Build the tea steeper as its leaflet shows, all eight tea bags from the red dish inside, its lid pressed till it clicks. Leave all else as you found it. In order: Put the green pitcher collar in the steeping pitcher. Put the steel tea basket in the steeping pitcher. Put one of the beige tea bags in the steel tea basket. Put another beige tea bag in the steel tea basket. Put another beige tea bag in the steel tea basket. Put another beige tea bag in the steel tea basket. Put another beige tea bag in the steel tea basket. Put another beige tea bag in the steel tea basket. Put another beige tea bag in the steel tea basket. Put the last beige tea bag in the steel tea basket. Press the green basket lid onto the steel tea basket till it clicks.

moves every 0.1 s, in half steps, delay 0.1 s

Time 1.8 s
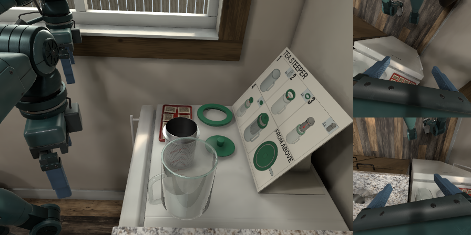C537 R453589327499600500468500595110e444545253 L427587413500600501468500595110e376544467

hold
B501500496
B505501486
B510501473
B514501460
B518501448
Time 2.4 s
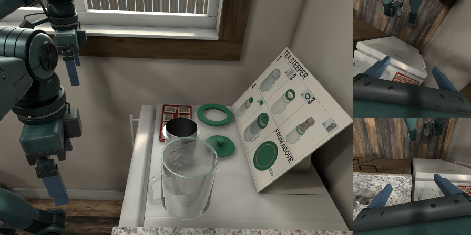C537 R454589322500600500473500596110e442545250 L433587410501600501473500596110e383544467

B521502439
B524502431
B526502426
B527502425
B526502426
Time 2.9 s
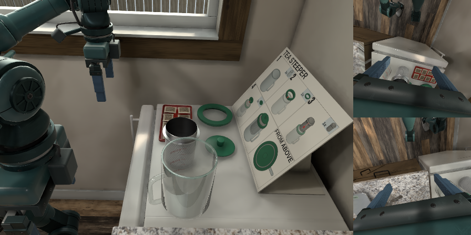C537 R458589301499600500497500600110e429545235 L459587392500600501498500600110e422544459

B525502428
B523501434
B521501441
B516501452
B512502463
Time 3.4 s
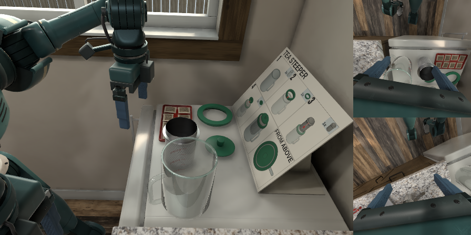C537 R457589280499600500522500598110e412545223 L480587367500600501522499597110e462544441

B507501478
B503500491
hold
hold
hold
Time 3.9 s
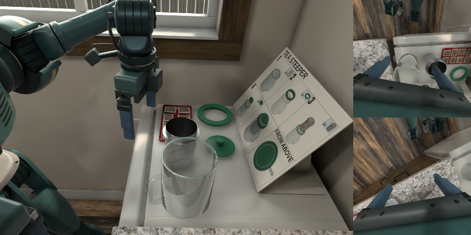C537 R455589275499600500527500596110e406545220 L483587361501600500528499596110e472544434

hold
hold
hold
L520500525500496500460
L540500550500494500460
L556504570500490500460
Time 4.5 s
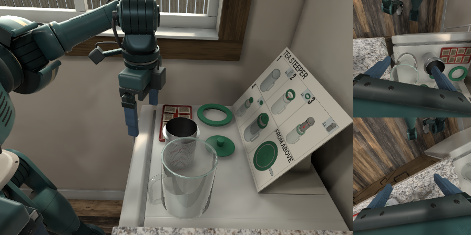C537 R455589275499600500527500596110e406545220 L486587365501600500526500597103e472545436

L567506581500488500460
L568514583500488500460
L568522583500488500462e474518539
L567530581500488500500
L566536578500488500500
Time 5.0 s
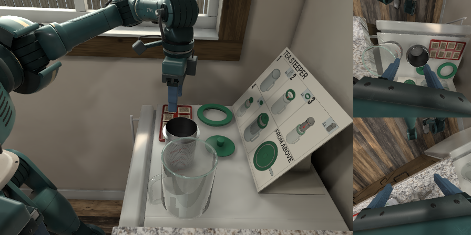C537 R455589275499600500527500596110e406545220 L503591386500600500516500599058e465551448

L565546575501488498500
L562554572501488498500
L560558571500488500500
L560560571500488500500
L561560569499488497500
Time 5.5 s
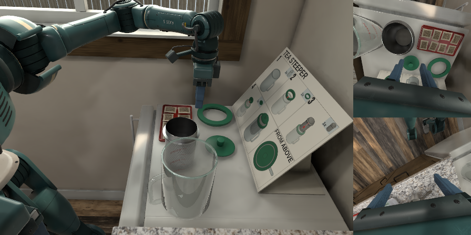C537 R455589275499600500527500596110e406545220 L520605406499600500505500600042e462557453

L559560569499488497500
L559560569501488498500e510514491
L561560569501488498500e517514483
L561560568501488498500e523512475
L556560563500488500500e525522469
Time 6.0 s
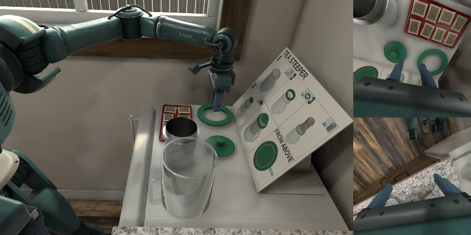C537 R455589275499600500527500596110e406545220 L536621426500600500494500600042e464562451

L541552544499492497500e523520475
L522546522
L510526506501498498500
L504510500
hold
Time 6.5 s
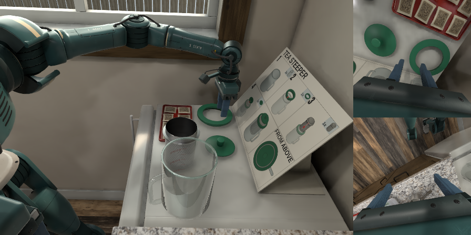C537 R455589275499600500527500596110e406545220 L543632434500600500488500599042e469566445

hold
L494520500
L490540498
L492556499
L496556499
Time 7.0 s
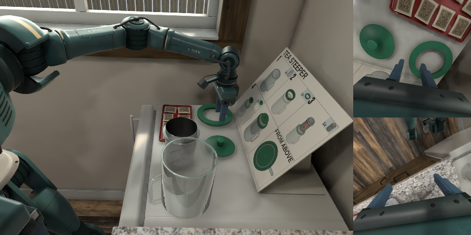C537 R455589275499600500527500596110e406545220 L542638434500600500488500599042e469568446

L498548499
L500536500
L502524501
L500514500
hold
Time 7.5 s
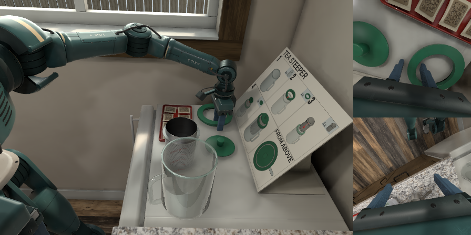C537 R455589275499600500527500596110e406545220 L541648434500600500488500599042e470573444

hold
L500500500
L500500500500500500460
L500500500500500500460
L500500500500500500462
hold
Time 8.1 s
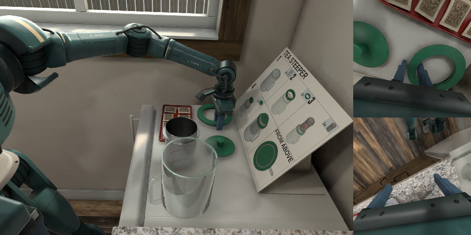C537 R455589275499600500527500596110e406545220 L541648434500600500489500599025e470573444

hold
hold
L501484498
L498458495
L493434480
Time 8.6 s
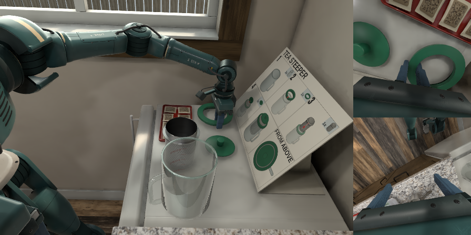C537 R455589275499600500527500596110e406545220 L541646434500600500489500599020e469573444

L485422457
L480422438
L478426426
L476432426
L477432424499502502500
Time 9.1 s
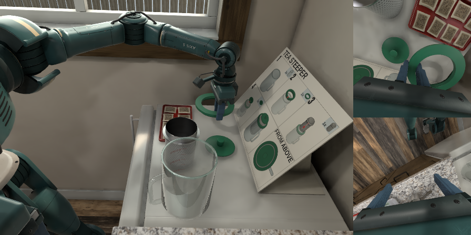C537 R455589275499600500527500596110e406545220 L537626420501600500488500599020e467565448

L477432424
L477432424e512468481
L475432423
L474432425
L475432423
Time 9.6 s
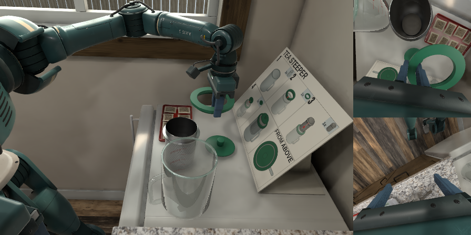C537 R455589275499600500527500596110e406545220 L531610401501600500489500599020e469558444

L475436421501500503500
L475444417
L473452412
L472462409
L469472404e520474444
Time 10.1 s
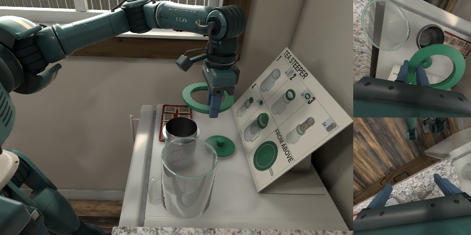C537 R455589275499600500527500596110e406545220 L524593377500600500488500599020e475551434

L468482401
L468490401
L468498401
L470500402
L476506419
